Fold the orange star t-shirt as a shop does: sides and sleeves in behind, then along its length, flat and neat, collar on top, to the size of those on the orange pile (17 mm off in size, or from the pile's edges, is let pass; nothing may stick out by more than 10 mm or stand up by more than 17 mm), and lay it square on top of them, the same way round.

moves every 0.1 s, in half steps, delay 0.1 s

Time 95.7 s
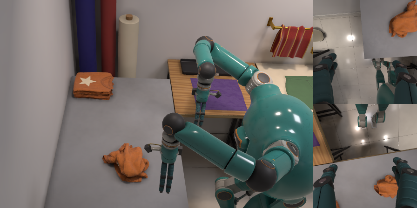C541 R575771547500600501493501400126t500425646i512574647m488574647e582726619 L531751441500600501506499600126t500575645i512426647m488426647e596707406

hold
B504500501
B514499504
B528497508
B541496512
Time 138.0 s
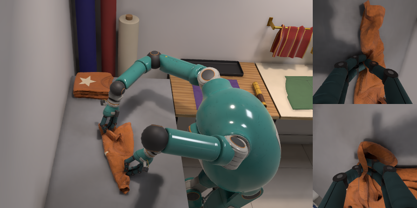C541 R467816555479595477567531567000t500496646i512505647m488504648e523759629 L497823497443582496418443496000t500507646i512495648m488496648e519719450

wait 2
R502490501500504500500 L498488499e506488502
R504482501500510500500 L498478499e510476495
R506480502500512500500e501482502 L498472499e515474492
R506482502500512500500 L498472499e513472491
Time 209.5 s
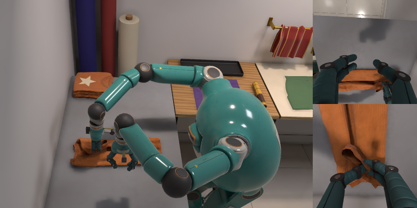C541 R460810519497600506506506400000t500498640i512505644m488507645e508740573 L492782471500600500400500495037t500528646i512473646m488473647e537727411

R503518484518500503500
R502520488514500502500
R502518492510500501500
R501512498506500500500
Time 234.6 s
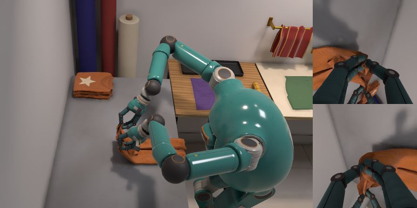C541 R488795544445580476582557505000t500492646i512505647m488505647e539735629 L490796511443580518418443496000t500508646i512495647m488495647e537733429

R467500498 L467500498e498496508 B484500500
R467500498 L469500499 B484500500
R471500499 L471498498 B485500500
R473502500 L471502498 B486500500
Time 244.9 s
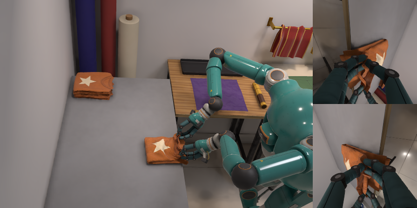C541 R558815551433569474571571506000t500492646i512505647m488505647e607751637 L561816519429569515430429495000t500508646i512495647m488495647e602750439

hold
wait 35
Re503512503
Re509534511
R499500502e514552510
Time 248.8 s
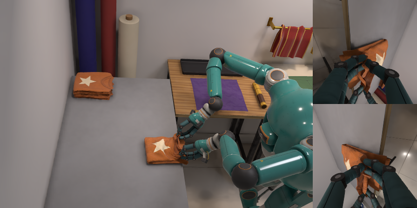C541 R558814551433569474571571506000t500492646i512505647m488505647e607752637 L561816519429569515430429494000t500508646i512495647m488495647e602750439

R499500502499502502500e515558511
Re516556509
Re517560505
R498500501e518562503
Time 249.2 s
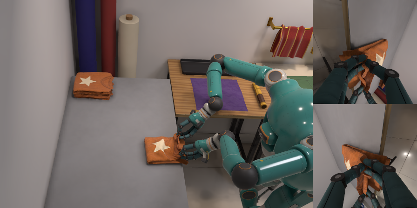C541 R559814551433569474570571506000t500492646i512505647m488505647e610764639 L561816519429569515430429494000t500508646i512495647m488495647e602750439

Re519562500
R499500502e522564496
Re523564492
R499500502500502500500e522568488
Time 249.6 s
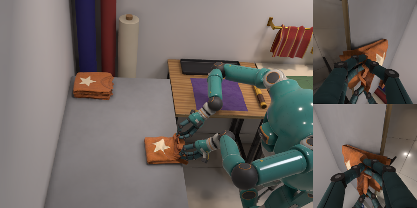C541 R558814551433569474570571506000t500492646i512505647m488505647e615777640 L561816519429569515430429495000t500508646i512495647m488495647e602750439

Re524568482
R499500502501502498500t500513494i500490495m500491496e517548484 L501500498501500496500t500487494i500511495m500510495
R504498501500500492500t500500497i500503498m500503498e504516489 L502500499501500490500t500500498i500498498m500497498
R506500500500500485500t500486500i500517500m500516500 L504498499500500485500t500515499i500484499m500484499
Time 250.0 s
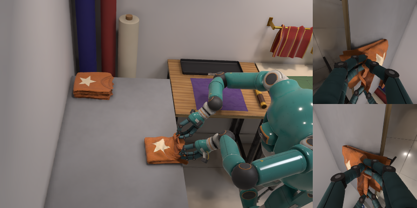C541 R558814551433570474571570506000t500492646i512505647m488505647e619790637 L561816519430570516429430494000t500508646i512495647m488495647e602750438

R504498499503500484500t500481500i500521500m500520500 L506496500500500485500t500520500i500479499m500480499
R506498500503500484500t500481501i500519500m500518501 L506498500501500484500t500519501i500481500m500482500
R506498500500500485500t500491500i500510500m500510500 L504498499501500484500t500509500i500490500m500490500
R506500500500500485500i500504500m500504500 L504498501500500485500t500502500
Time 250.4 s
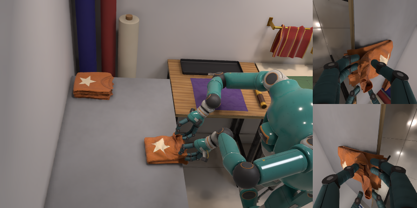C541 R560814551442577475579561507031t500475645i512523647m488523647e617789635 L563816518439577516421439494031t500525645i512477646m488477646e603747438

R504498501501500484500 L506498502500500485500m500499500
R504498499501500484500 L506498500503500484500
R506498500503500484500 L506500500503500484500e502484501
R508498500502500488500 L508500500500500487500
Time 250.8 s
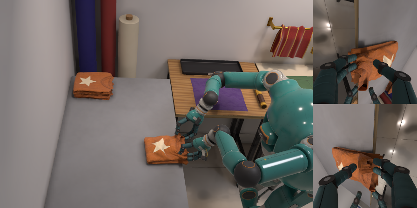C541 R561814552451584475585552507037t500472645i512527647m488527647e615787634 L564815519448584517415448493037t500528645i512473646m488473646e603745437

R512500502500500492500 L512498502500500492500
R514502502500500494500 L514500502500500494500
R515498500499500496500 L515500500501500496500
R515498500501500496500 L515500500501500496500
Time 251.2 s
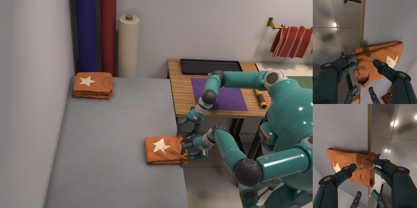C541 R564814552458587476589545507037t500472645i512527647m488527647e614785633 L567815519454587517411455493037t500528645i512473646m488473646e603743437

R514500502501500496500 L515500500500500494500
R516500501 L516498503499500498500
R520496502499500502500 L520496504501500504500
R524494503500500506500 L524496503500500506500
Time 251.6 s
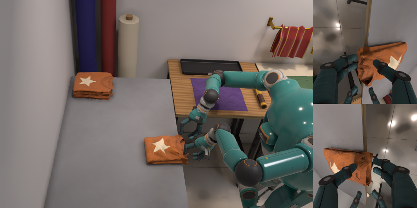C541 R567814552460588476590543507037t500472645i512527647m488527647e614785634 L570815519457589517410457493037t500527645i512473646m488473646e603743437

R524496503500500508500 L527496502500500506500
R525496501498500508500 L526496504500500508500
R525496501498500506500 L525496501500500508500
R522500503499500510500 L523500501499500510500e496500507
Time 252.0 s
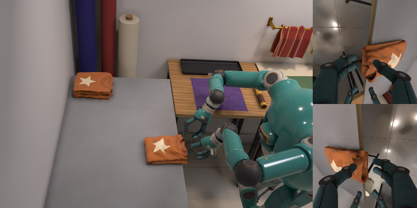C541 R573813552455586475588548507037t500472645i512527647m488527647e616786636 L575814520452586517412452493037t500527645i512473646m488473646e603743437

R518506501499500516500 L518506501499500516500
R516508501500500521500 L514508502498500520500
R516508501499500523500 L514508502497500522500
R516508501497500524500 L516510501497500522500
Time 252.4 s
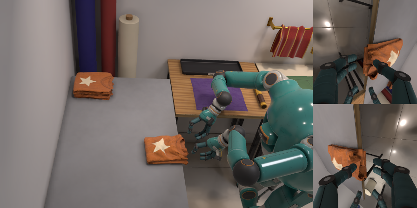C541 R577813553446580475581558507037t500472645i512527647m488527647e619789638 L579815520442580517418442494037t500527645i512473646m488473646e602745439

R515508500497500524500e544552501 L516510501499500523500
R512508502499500516500e549566490 L512508502499498518500
Re530538492
L500500500499500502500
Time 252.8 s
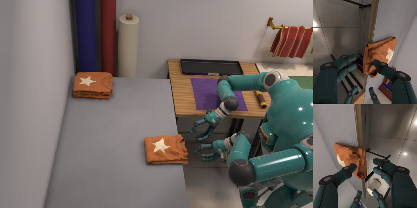C541 R580815553434570474571570506037t500472645i512527647m488527647e628798639 L582816520430570515429430494037t500527645i512473646m488473646e600752444

hold
hold
R500500500499500502500
hold
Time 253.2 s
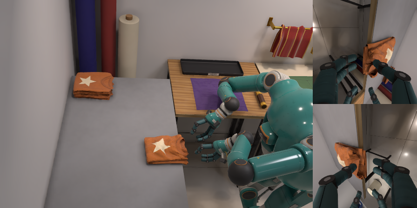C541 R580815553433570474571570506037t500472645i512527647m488527647e629799638 L582816520429569515429429494037t500527645i512473646m488473646e600752444

hold
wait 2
R500502500 L500502500
Re506494502 L502504501e501494502
R502504501e514484502 L502504501e505486504
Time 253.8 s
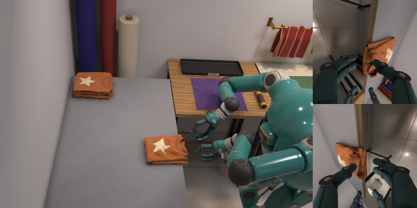C541 R580816553433569473570571506037t500472645i512527647m488527647e629800639 L582817520430569515429429494037t500527645i512473646m488473646e600752444

R502504501501500498500e522476505 Le512482502
Re528470504 L500504500501500498500e516480503
Re530466503 Le520476504
Re531464501 Le522474505
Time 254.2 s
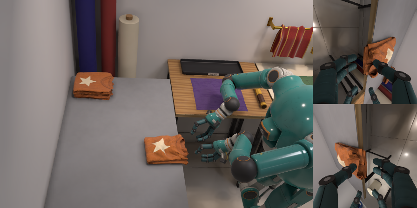C541 R580815553433569474571570506037t500472645i512527647m488527647e633795639 L582817520430569515429430494037t500527645i512473646m488473646e602748445

Re531464501 L502502501e523474507
R502502501e527466500 L502500501e523474507
R502500501500500500500e523470499 L500500500500500500500e522476505
R500500500e517478499 L500500500e518482503
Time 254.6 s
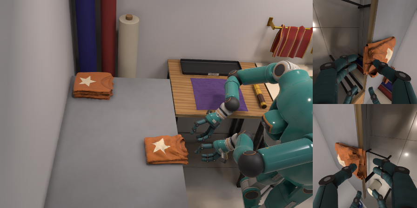C541 R580815553433569474571571506037t500472645i512527647m488527647e640787640 L582816520430569515429429494037t500527645i512473646m488473646e607742446

R500498500e509488499 Le512488502
Re502496499
hold
hold
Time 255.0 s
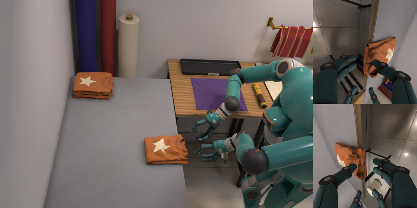C541 R580816553433570474571570506037t500472645i512527647m488527647e642784639 L582817520430570515429430494037t500527645i512473646m488473646e610739447

hold
hold
Re493492502
R501498498e476468509
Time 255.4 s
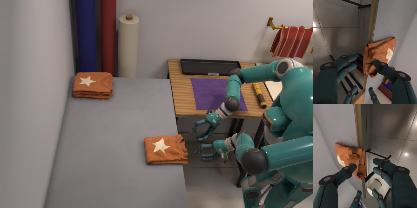C541 R580815553433570474571570506037t500472645i512527647m488527647e642784639 L582817520430570515429430494037t500527645i512473646m488473646e610739447

Re460446513
R499498498e455436511
Re456436507
R501500498500498500500e459436504
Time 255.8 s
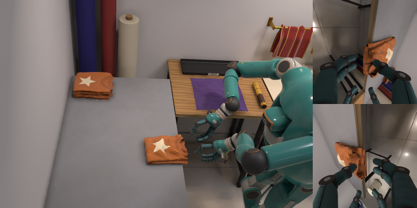C541 R580815553433569474570571506037t500472645i512527647m488527647e635774641 L582817520430570515429430494037t500527645i512473646m488473646e610739447

Re461438498
Re462438495
Re463438491
R501500498e464440487
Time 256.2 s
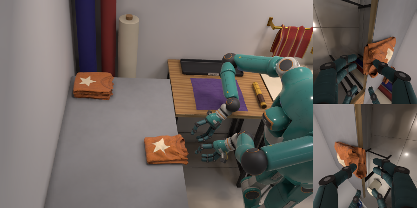C541 R580815553432569474570571506037t500472645i512527647m488527647e626760641 L582817520430570515429430494037t500527645i512473646m488473646e610739447

Re465440483
Re469442480
R500500500501500498500e477456485
R502500501e492482493
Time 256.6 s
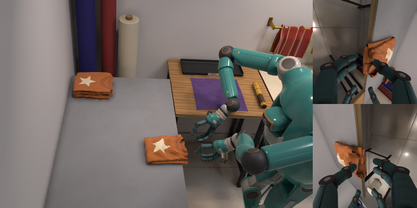C541 R580815553432569474570571506037t500472645i512527647m488527647e619748637 L582816520430569515429430494037t500527645i512473646m488473646e610739447

Re498496499
hold
hold
R498498499
R498494499 L498496499
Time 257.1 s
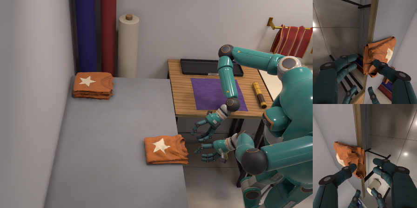C541 R580815553433569474571571506037t500472645i512527647m488527647e618745636 L582816520430569515429430494037t500527645i512473646m488473646e610739447

R498494499499500502500e492506506 L498494499e489506495
Re485516508 Le479518494
Re478526510 L502502499500500500500e473528492
Re481520509 Le475522492
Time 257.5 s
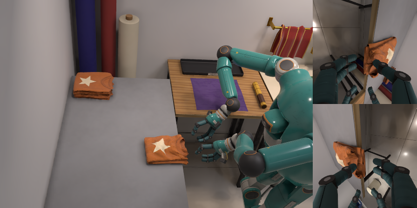C541 R580816553433569474571571506037t500472645i512527647m488527647e616747637 L583817520430570515429430494037t500527645i512473646m488473646e608741446

R499496502e483522509 Le476524495
Re485520508 L498496499e480522496
R500500500500500500500e486520504 L499500502e484522497
R498500499e491512501 L500500500e490514499
